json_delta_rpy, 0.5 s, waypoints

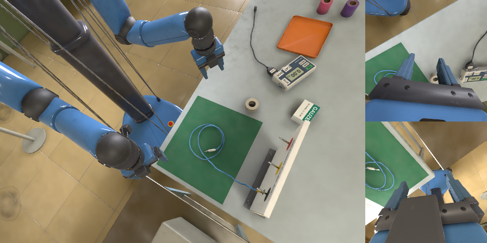R 529 49 122, 0 0 -100, 0 -100 0, 94. L 342 409 122, 2 10 -99, 12 99 10, 54. Camera 742 203 730, -43 2 -90, 48 85 -21

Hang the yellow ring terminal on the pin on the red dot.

{"right": {"position": {"x": 0.3, "y": 0.1, "z": -0.2}}, "left": {"position": {"x": 96.8, "y": 34.7, "z": 1.8}, "rotation": {"roll": 22.4, "pitch": 6.4, "yaw": -30.0}, "grip": 0.39}}
